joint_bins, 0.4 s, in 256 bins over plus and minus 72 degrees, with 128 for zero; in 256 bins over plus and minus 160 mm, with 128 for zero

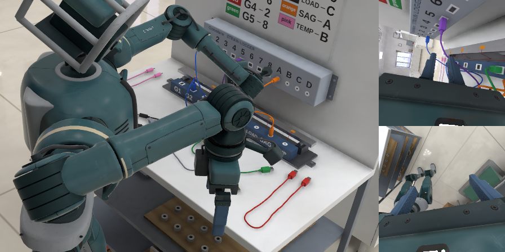R joints 7 123 20 109 -49 102 -153, 312 -366 412, 0 0 -100, 0 -100 0, 110. L joints 99 50 -126 85 47 -115 -130, 465 528 195, -16 95 -28, 16 -26 -95, 25. Torso joints 487. Base. Camera 171 -1109 1090, 9 82 -56, 100 -5 8

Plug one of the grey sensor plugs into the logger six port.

128 128 128 128 128 128 128 255 131 128 133 115 162 128 153 58 127 128 128 128
